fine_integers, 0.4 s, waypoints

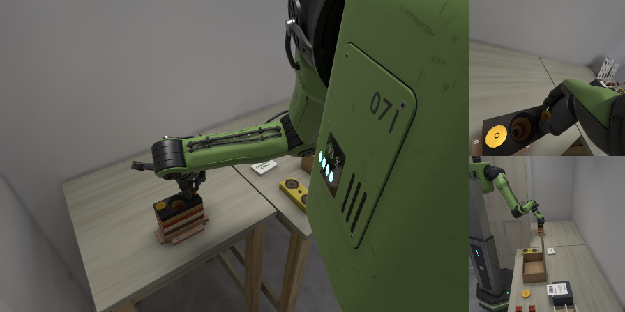R 295 -429 127, 0 1 -100, -31 -95 -1, 18, tips 15 31 124, 24 63 125, 6 65 125, -10 43 55. Base. Camera 212 136 686, -5 -78 -62, -100 8 -2
29460,-42855,12691,-30915,4944,-36,1839,1512,3055,12436,2369,6291,12494,615,6496,12528,-995,4272,5547,0,0,0

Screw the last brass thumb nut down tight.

29387,-43008,12591,-30663,6671,-56,2924,1478,2365,12453,2299,7025,12489,617,7132,12558,-991,4194,5604,2,-1,2
